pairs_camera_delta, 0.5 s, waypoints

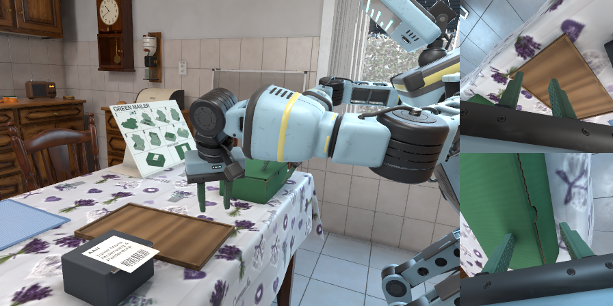R 148 70 1066, -42 82 39, 80 54 -26, 70. L -32 106 671, -2 86 50, -98 9 -19, 40. Base. Camera 394, 3 -97 -24

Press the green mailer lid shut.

R: position x=+0 y=+14 z=+3 rotation rx=-0.7 ry=+0.4 rz=-1.8 grip=-1 | L: position x=-29 y=+27 z=-84 rotation rx=-5.8 ry=+9.3 rz=+32.8 | base forward=+0 left=+0 turn_left=+0.0
